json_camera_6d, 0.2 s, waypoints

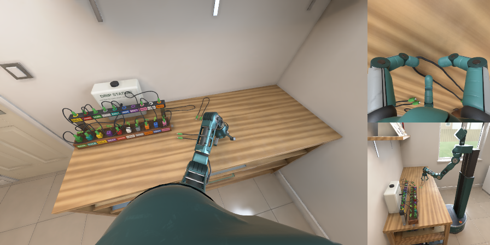R 207 107 800, 2 60 80, -98 17 -11, 44, tips 0 -30 137, 26 15 137, -26 15 137. Base. Camera 709, 0 -64 -77
{"arm": {"position": [0.207, 0.107, 0.800], "rotation": [0.204, 0.781, -0.591, -0.979, 0.172, -0.111], "gripper": 0.044, "thumb": [0.000, -0.030, 0.137], "index": [0.026, 0.015, 0.137], "middle": [-0.026, 0.015, 0.137]}, "base": [0.000, 0.000, 0.000]}

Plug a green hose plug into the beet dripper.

{"arm": {"position": [0.207, 0.105, 0.798], "rotation": [0.203, 0.780, -0.592, -0.979, 0.171, -0.111], "gripper": 0.068, "thumb": [0.000, -0.045, 0.152], "index": [0.039, 0.023, 0.152], "middle": [-0.037, 0.021, 0.151]}, "base": [0.000, 0.000, 0.000]}
